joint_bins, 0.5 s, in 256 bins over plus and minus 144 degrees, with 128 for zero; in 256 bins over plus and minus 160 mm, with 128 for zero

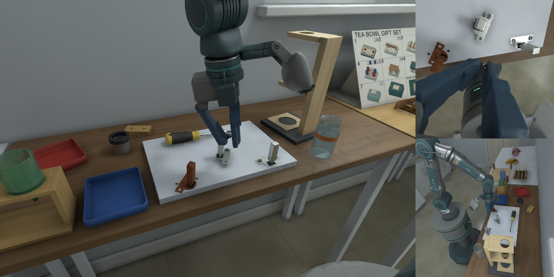R joints 1 9 125 -11 51 -142, 415 -43 117, -8 -14 -99, -53 -83 16, 9. Torso joints 55. Base. Camera 88 210 378, 73 -43 -53, -50 -86 1

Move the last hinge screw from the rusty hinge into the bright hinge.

128 128 128 127 128 125 23 128 128 128 128
